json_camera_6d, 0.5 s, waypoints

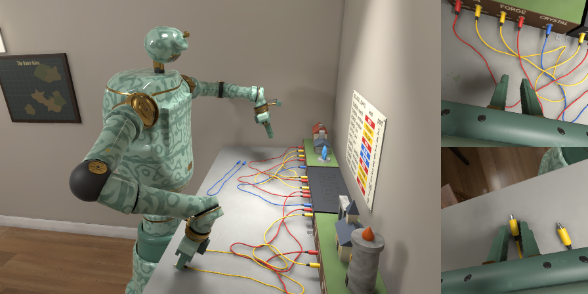R -112 337 862, -37 82 44, 29 -36 89, 21. L 247 -61 1442, 37 89 26, -21 36 -91, 21. Base. Camera 641, -5 -93 -36
{"right": {"position": [-0.112, 0.337, 0.862], "rotation": [-0.885, -0.453, 0.105, 0.287, -0.355, 0.889], "gripper": 0.021}, "left": {"position": [0.247, -0.061, 1.442], "rotation": [0.902, -0.284, -0.324, -0.213, 0.360, -0.908], "gripper": 0.021}, "base": [0.000, 0.000, 0.000]}

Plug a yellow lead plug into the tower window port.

{"right": {"position": [-0.112, 0.344, 0.865], "rotation": [-0.886, -0.450, 0.107, 0.288, -0.355, 0.890], "gripper": 0.000}, "left": {"position": [0.247, -0.061, 1.442], "rotation": [0.902, -0.284, -0.324, -0.213, 0.360, -0.908], "gripper": 0.021}, "base": [0.000, 0.000, 0.000]}
